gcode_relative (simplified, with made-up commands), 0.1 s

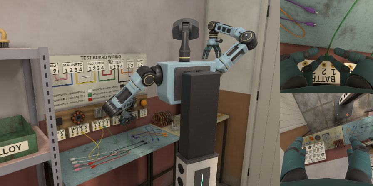R 266 -393 624, 0 0 -100, 0 100 0, 112, tips 19 -66 131, 19 66 131, -19 66 131, -19 -66 131. L 456 248 118, 31 16 -94, -45 89 1, 29, tips 19 23 109, 19 -23 109, -19 -11 132, -19 11 132. Base. Camera -946 686 692, 90 -37 -22, -38 -93 -1

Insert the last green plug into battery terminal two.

T2 G91 G1 X1.7 Y0.5 Z0.7 A0.0 B0.0 C0.0 S29.9
